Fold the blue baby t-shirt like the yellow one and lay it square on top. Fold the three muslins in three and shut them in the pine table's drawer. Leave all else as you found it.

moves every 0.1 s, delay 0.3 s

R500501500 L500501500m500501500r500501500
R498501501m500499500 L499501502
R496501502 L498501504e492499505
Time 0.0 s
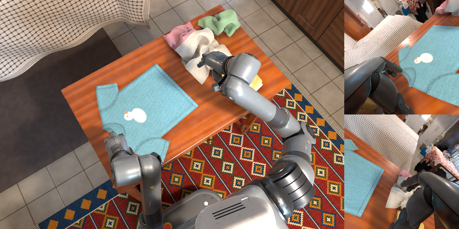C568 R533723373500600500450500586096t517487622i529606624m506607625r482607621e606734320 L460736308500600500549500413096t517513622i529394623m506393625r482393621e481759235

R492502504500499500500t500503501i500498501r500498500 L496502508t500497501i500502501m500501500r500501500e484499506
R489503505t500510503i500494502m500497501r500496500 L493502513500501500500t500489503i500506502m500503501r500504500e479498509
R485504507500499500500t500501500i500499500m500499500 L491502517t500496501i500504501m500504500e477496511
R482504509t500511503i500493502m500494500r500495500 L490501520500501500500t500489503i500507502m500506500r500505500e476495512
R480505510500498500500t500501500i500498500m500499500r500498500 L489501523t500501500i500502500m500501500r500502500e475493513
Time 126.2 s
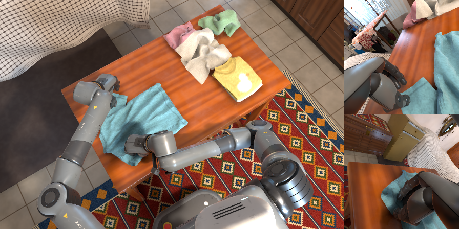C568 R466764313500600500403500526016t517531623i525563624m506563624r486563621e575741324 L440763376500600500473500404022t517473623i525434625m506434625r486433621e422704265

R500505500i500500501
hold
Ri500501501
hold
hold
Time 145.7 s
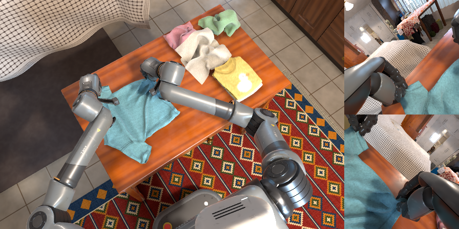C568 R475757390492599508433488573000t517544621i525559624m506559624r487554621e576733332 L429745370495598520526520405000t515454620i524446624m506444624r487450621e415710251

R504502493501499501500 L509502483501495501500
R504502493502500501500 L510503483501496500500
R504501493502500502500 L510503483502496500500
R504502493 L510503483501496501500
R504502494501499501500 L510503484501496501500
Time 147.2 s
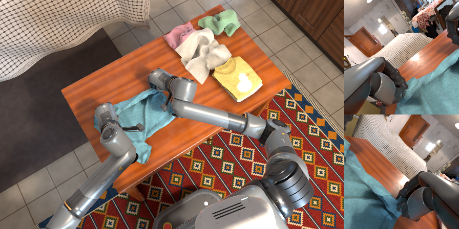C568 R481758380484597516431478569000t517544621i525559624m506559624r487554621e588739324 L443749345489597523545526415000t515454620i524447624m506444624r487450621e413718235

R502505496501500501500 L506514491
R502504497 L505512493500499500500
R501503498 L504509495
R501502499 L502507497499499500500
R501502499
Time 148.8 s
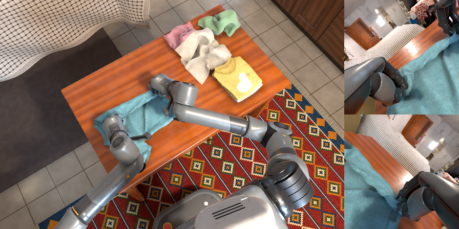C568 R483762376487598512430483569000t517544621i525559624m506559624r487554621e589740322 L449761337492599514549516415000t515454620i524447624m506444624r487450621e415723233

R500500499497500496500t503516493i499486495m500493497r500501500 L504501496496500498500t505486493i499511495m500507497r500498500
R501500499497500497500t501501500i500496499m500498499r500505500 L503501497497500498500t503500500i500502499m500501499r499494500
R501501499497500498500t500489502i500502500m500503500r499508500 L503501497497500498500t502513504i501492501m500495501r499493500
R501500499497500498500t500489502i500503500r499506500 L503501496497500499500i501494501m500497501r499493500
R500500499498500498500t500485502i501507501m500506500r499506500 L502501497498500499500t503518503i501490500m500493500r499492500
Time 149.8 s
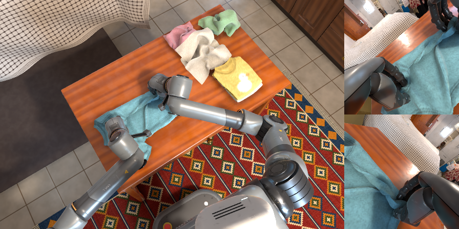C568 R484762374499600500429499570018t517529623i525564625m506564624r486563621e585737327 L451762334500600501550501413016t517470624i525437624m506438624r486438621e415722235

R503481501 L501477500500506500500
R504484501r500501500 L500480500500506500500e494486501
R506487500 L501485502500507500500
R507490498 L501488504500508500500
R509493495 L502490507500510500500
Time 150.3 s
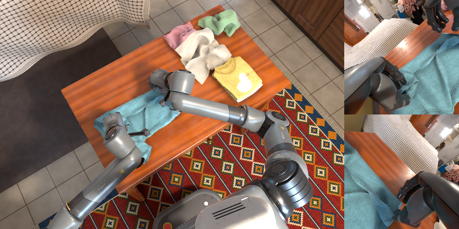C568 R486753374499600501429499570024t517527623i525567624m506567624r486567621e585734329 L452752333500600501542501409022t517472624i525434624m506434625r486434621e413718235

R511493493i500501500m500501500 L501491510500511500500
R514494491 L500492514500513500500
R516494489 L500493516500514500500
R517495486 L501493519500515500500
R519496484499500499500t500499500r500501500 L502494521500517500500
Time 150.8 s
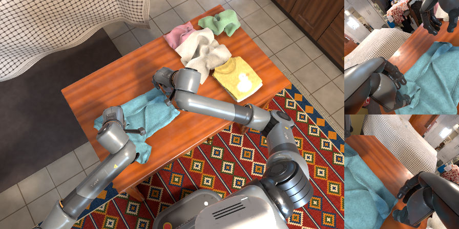C568 R491747372499600501429499570025t517526623i525567624m506568624r486568621e589733330 L453745337500600501525501403022t517473624i525434624m506434625r486434621e411713236

R520497483 L501495522500518500500
R520498483 L501497522500517500500
R518499485 L501498520501515500500
R515500487 L500499517501513500500
R511501490 L500500513500510500500
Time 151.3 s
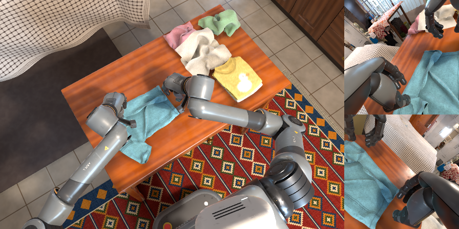C568 R501744364499600500429499570026t517526623i525568624m506568624r486568621e598733326 L453742348499600500494500400022t517473624i525434624m506434625r486434621e411709243

R507501493 L500500509500506500500
R504501497 L500501504501503500500
L500501501
hold
hold
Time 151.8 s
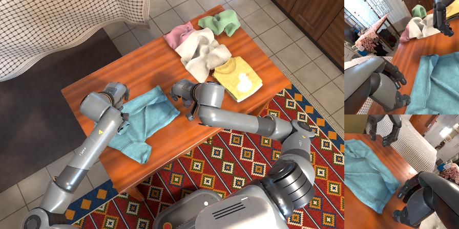C568 R507744358499600500429499570026t517526623i525568624m506568624r486568621e605734321 L454741356500600500474500403022t517473624i525434624m506434625r486434621e413707249

Li500499500
R499501499 L501501501499502500500t500502500i500498500m500498500r500498500
R498501498 L502501502499504500500
R497502498500501500500 L503501503500504500500t500502500i500498500m500498500r500498500
R497502498 L503502504500505500500t500503500i500497500m500497500r500497500
R497502497500501500500 L504502504500506500500
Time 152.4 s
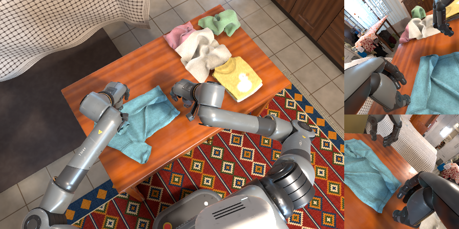C568 R507744358500600500429500570026t517526623i525568624m506568624r485568621e605734321 L454741356500600501473500404023t517473624i525433624m506433625r486433621e413706250

R497502497 L504502504500507500500t500504500i500496500m500496500r500496500
R496503497 L504503504500507500500t500502500i500498500m500498500r500498500
R496504498500501500500 L504503505500507500500t500505500i500495500m500495500r500495500
R497504498 L504503505500507500500t500502500i500498500m500498500r500498500
R497504497500501500500 L503503504500507500500t500506500i500495500m500495500r500495500
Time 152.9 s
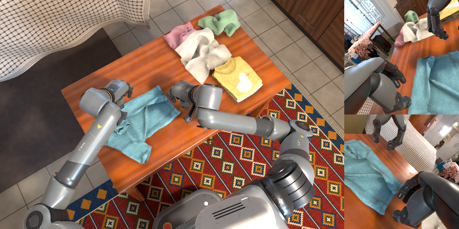C568 R506744357500600500430500571026t517526623i525568624m506568624r485568621e604735321 L456741358500600500463500407031t517477624i526429625m506429625r485429621e414706252

R497504497 L504504504500507500500t500502500i500498500m500498500r500498500
R497505497500501500500 L504504504500506500500t500506500i501495500m500494500r499495500
R497505498500501500500 L503504504500506500500t500502500i500498500m500498500r500498500
R497505498 L503505504500506500500t500506500i501494500m500495500r499494500
R498506498500501500500 L504505503500507500500t500502500i500498500m500499500r500498500
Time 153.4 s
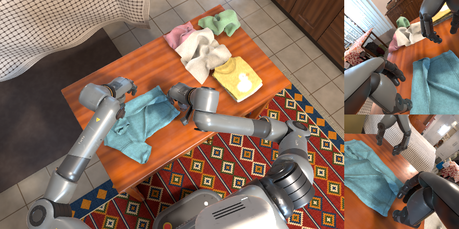C568 R504746355500600500431500573026t517526623i525568624m506568624r485568621e602735321 L458743360500600500450500413042t517483624i526424625m506423625r485423621e416706256

R498506498 L503505503500506500500t500506500i501494500m500494500r499494500
R498506498 L503505504500506500500t500502500i500499500m500498500r500499500
R497506498500501500500 L503506503500506500500t500507500i501494500m500494500r499494500
R497507498 L503506503500506500500t500502500i500498500m500498500r500498500
R498507498 L503506503500505500500t500507500i501494500m500494500r499494500
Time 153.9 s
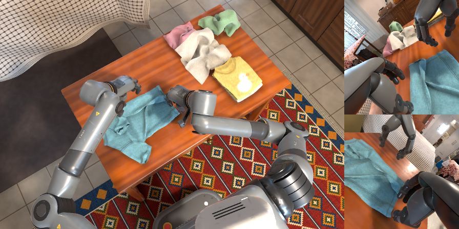C568 R502748354500600500432500574026t517526623i525568624m506568624r485568621e601737321 L460745362500600500440500420053t517488624i527418625m506418625r484418621e418706259

R499507498500501500500 L503506503500505500500t500503500i500498500m500497500r500498500
R498506498 L502506502499505500500t500506500i501494500m500494500r499494499
R498506498 L502506502500505500500t500503500i500497500m500497500r500497499
R498507499 L503507503500506500500t500506500i501494500m500494500r499494500
R499507499500501500500 L503507503500505500500t500503500i500497500m500497500r500497500e503497506
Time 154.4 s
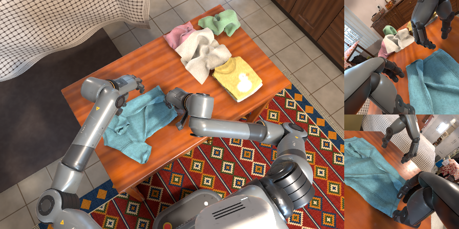C568 R501751353500600500434500575026t517526623i525568624m506568624r485568621e601738320 L461747364500600500432500427067t517495624i527411625m506411625r484411622e421707262

R499508499 L503508502500505500500t500505500i500495500m500495500r500495500
R499509498 L502510502500505500500
R498509499 L502511502500505500500t500505500i500495500m500495500r500495500
R499510499501501500500 L502512502500504500500
R499511499 L502514502500504500500t501504499i500497500m500495499r500495500
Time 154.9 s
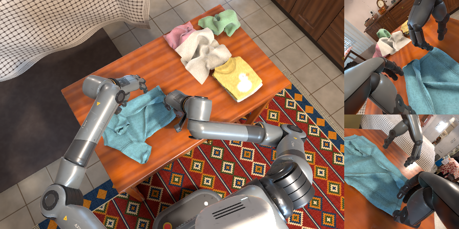C568 R500755352500600500434500576026t517526623i525568624m506568624r485568621e600739319 L463751366500600500425500434080t516502624i528405625m506405625r483405621e423707265

R499511499 L502514501500504500500i500497500m500497500
R499510499 L501512501500503500500t500504499i500497500m500496500r500496500
R499508499 L501510501500503500500t500502500i500499500m500498500r500499500
R500506500e501498501 L501507500t500502500i500499500m500498500r500498500
R500504500500501500500e501497502 L501505500500501500500
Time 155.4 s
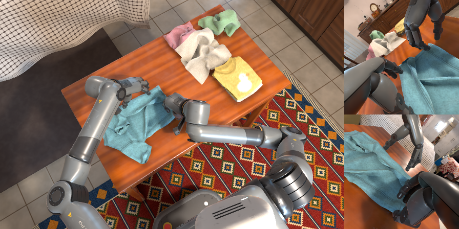C568 R499760352500600501435499576026t517526623i525568624m506568624r485568621e600740317 L464757367500600499419500441093t517508623i529398625m506398624r482398621e426709268

hold
hold
L500501500
hold
hold
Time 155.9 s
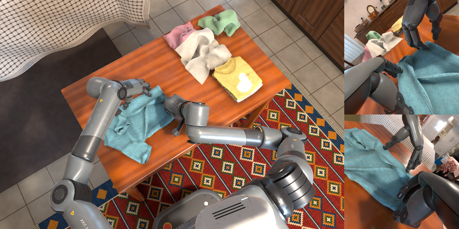C568 R499762352500600501436499577026t517526623i525568624m506568624r485568621e601740317 L464760367500600499417500444096t517511622i529397625m506395625r482395621e427710269

L500503500
L500504500
R500502500 L500505500
L500504500
L500504500
L500504500
L500505500
L500505500
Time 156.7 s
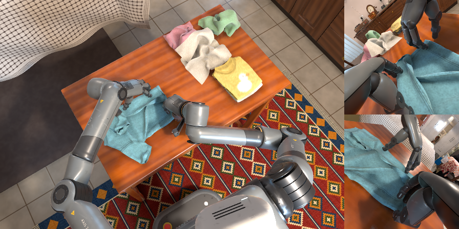C568 R499762352500600501436500577026t517526623i525568624m506568624r485568621e601740317 L464762367500600499417500444096t517511622i529397625m506395625r482395621e428711269

L500505500
L500504499
L500504499
L500504500
L500505500
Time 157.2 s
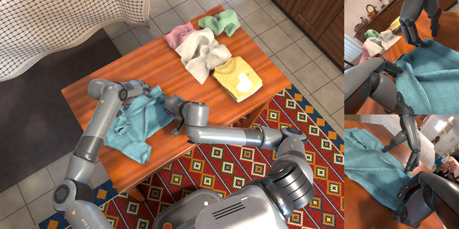C568 R499762352500600501436499577026t517526623i525568624m506568624r485568621e601740317 L464764367500600499417500444096t517511622i529397625m506395625r482395621e428712269

L500505500i500498499
L500505500
R500501500 Li500497499
hold
L500505500
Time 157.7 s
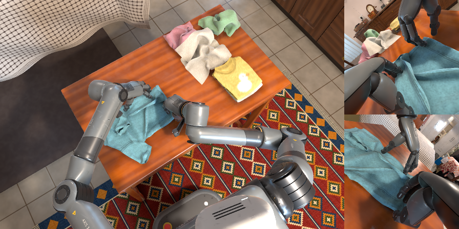C568 R499762352500600501436499577026t517526623i525568624m506568624r485568621e601740317 L464765367500600500417500444096t517511622i529397625m506395625r482395621e428712269

Li500498499
Li500498499
hold
hold
R500502500 Lm500499500
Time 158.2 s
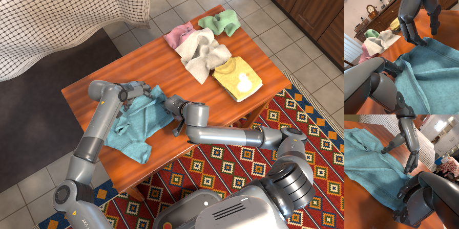C568 R499762352500600501436499577026t517526623i525568624m506568624r485568621e601740317 L464765367501600500417501444096t517511622i529396624m506395624r482395621e428712269

R500504500
R500505501
R500505501
R500505500 Li500496499
R500505500 Lt500499500
R500505501
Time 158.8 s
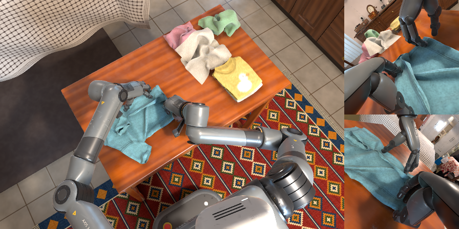C568 R499763352500600501436499577026t517526623i525568624m506568624r485568621e601740317 L464765367501600500417501444096t517511622i529397624m506395624r482395621e428712269

R500505501
R500505500 Lm500500501
R500505500 Lt500501499
R500505501r500496500 Lt500502498i500501500
R500506501t501508499i500496500m500498500r500495500 Lt499503498
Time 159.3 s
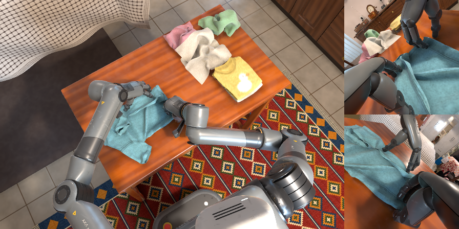C568 R499765352500600501436499577026t517526623i525568624m506568624r485568621e602741316 L464765367501600500417501444096t517511622i529393623m506395624r482395621e428712269

Rt500501501i500499501m500499501r500499500 L500505500t499503498
R500505500t501507499i500497500m500499500r500497500 Lt499502500i500501501
Rt501515496i499491498m500495499r500496500 Lt500499502i500502501
Rt501518494i499489497m500494498 L500505500t501497502
R501506500t502518493i499489496m500493498r500497500 Li500502501
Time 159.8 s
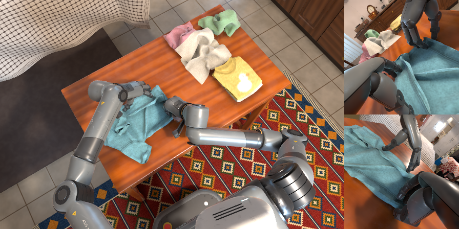C568 R499765352499600501436498577021t517529623i525566625m506566624r486565621e602741316 L464765367501600500417501444096t516514620i529394623m506395625r482395621e428712269

Rt501509497i500494498m500496499r500497500 Lt501498501
Rt500502500i500497500m500499501 Lt500498501i500502501
Rt500499501i500498500
R500506500t500505499i500494499m500497500r500498500 Lm500501500
Rt500503500i500495499r500498500 Lt500496501i500503501r500504500
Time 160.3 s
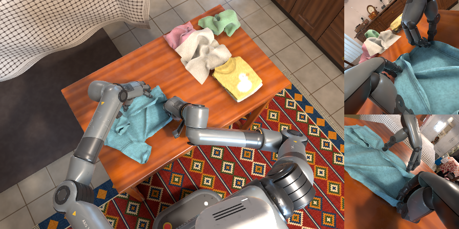C568 R499766352499600501436499577000t518544619i525559623m506560622r486560621e602741315 L464765367501600501417501444096t517512622i529395624m506395625r482395621e428713268

R501506500t501511496i499491497m500496499r500498500 Lt500490502i500507502m500503500r501506500
Rt502514494i499490496m500495498r500498500 Lt500489503m500504501
R501505500t503520490i499486494m500493497r500498500 Li499507501m500506500r501506500
Rt503521489i499485494m500492497 L499506500t500496501
R501506500 Lt500499500i500502500m500503500
Ri499484494r500499500 Lr500502500
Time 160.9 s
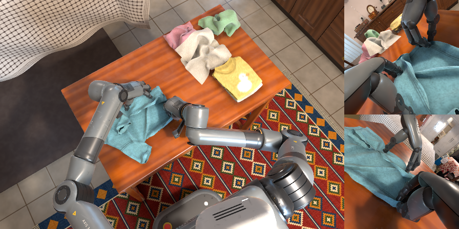C568 R499765352499600501436498577000t517544620i525558623m506558623r487557621e602741315 L465765367501600500417501444092t516506624i529399625m506396625r483400621e428712269

Rt504520490 Lr500502500
Rt504521490m500493498r500499500 L499505500t501500500
Ri499483493r500499500
Rt504521489m500492497r500498500 L499506500
Rt504522489
R500506500
hold
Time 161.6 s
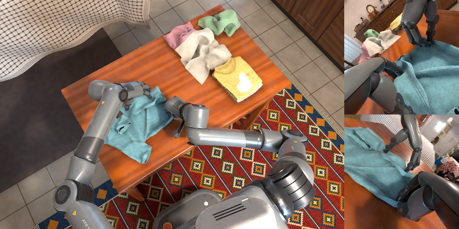C568 R499765352499600501436498577000t516545620i524558624m506557623r487554621e602741315 L465765367501600500417501444089t517506624i528401625m506399624r483406621e428712269

Lt500501500
hold
R500502500i499482493
R502502500
R503500499499501499500m500491497
R504495498498502499500t505523488m500491496r500499500
R504493499
R503495499499501500500i499482492
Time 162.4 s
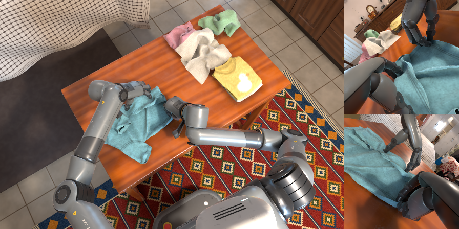C568 R499765352500600501436499577000t516545621i524557624m506556624r487553621e602741315 L465765367501600500417501444090t517507624i528401625m506400624r483406621e428712269

R502498500
R500500500500501499500
hold
R499501501500500500500
R500501501
